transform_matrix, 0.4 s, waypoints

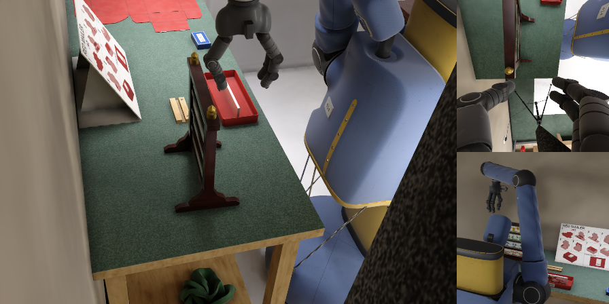R 546 242 412, -7 1 -100, -100 2 7, 70, tips 0 -47 177, 15 46 178, -15 45 178. Base. Camera 830 1099 1010, -22 -71 -67, -97 24 6
matrix: -0.018 -0.997 -0.074 0.546 -1.000 0.017 0.014 0.242 -0.013 0.074 -0.997 0.412; gripper: 0.070; thumb: 0.000 -0.047 0.177; index: 0.015 0.046 0.178; middle: -0.015 0.045 0.178
base: 0.000 0.000 0.000

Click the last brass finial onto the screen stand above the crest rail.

matrix: -0.018 -0.997 -0.081 0.523 -1.000 0.017 0.013 0.242 -0.012 0.082 -0.997 0.413
